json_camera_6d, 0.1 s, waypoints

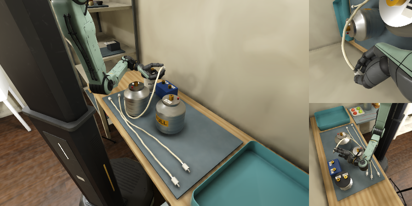R 48 -222 981, 94 -26 -23, 27 96 2, 16, tips 19 37 148, 31 73 149, 8 71 150, -14 51 67. Base. Camera 712, -2 -79 -61
{"arm": {"position": [0.048, -0.222, 0.981], "rotation": [-0.219, 0.080, -0.972, 0.268, 0.963, 0.018], "gripper": 0.016, "thumb": [0.019, 0.037, 0.148], "index": [0.031, 0.073, 0.149], "middle": [0.008, 0.071, 0.150], "ring": [-0.014, 0.051, 0.067]}, "base": [0.000, 0.000, 0.000]}

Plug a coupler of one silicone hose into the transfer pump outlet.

{"arm": {"position": [0.056, -0.208, 1.006], "rotation": [-0.167, -0.142, -0.976, 0.241, 0.954, -0.180], "gripper": 0.002, "thumb": [0.018, 0.051, 0.145], "index": [0.030, 0.068, 0.148], "middle": [0.008, 0.064, 0.147], "ring": [-0.014, 0.051, 0.067]}, "base": [0.000, 0.000, 0.000]}
